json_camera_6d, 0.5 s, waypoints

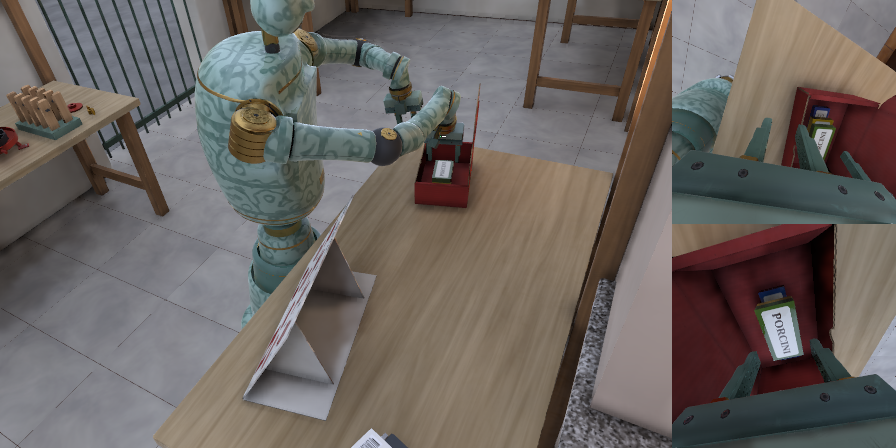R 331 -207 1559, 15 61 78, -96 -10 26, 70. L 233 -303 1622, 26 75 60, 91 1 -41, 34. Base. Camera 978, -10 -76 -64
{"right": {"position": [0.331, -0.207, 1.559], "rotation": [-0.237, 0.787, -0.570, -0.960, -0.098, 0.264], "gripper": 0.070}, "left": {"position": [0.233, -0.303, 1.622], "rotation": [0.318, -0.656, 0.684, 0.910, 0.010, -0.414], "gripper": 0.034}, "base": [0.000, 0.000, 0.000]}

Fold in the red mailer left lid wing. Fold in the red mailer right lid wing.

{"right": {"position": [0.219, -0.238, 1.554], "rotation": [-0.238, 0.786, -0.571, -0.960, -0.100, 0.263], "gripper": 0.070}, "left": {"position": [0.233, -0.303, 1.622], "rotation": [0.318, -0.656, 0.684, 0.910, 0.010, -0.414], "gripper": 0.034}, "base": [0.000, 0.000, 0.000]}
